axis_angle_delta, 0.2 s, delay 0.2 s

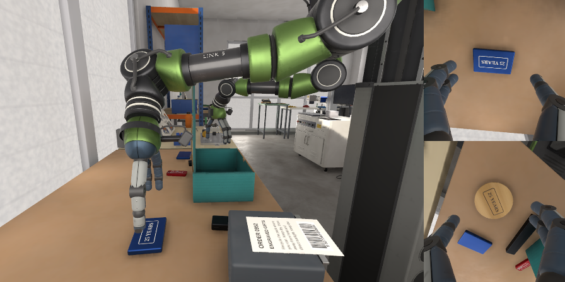R 325 -430 80, 0 0 -100, -46 89 0, 113, tips 0 -66 145, 12 64 147, -12 64 147. L 590 80 81, 0 0 -100, 11 99 0, 117, tips 0 68 145, 12 -66 146, -12 -66 146. Base. Camera 555 440 271, -23 -95 -22, -97 23 1

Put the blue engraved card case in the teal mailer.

right position: 0.0 0.1 -3.7; gripper: 10.6; thumb: 0.0 0.4 0.0; index: 0.0 -0.3 0.0; middle: 0.0 -0.3 0.1
left position: 0.0 -0.1 -3.7; rotation: 0.13 0.23 0.96 0.3; gripper: 10.8; thumb: 0.0 -0.4 0.1; index: 0.0 0.3 0.1; middle: 0.0 0.4 0.1
base: 0.0 0.0 0.0
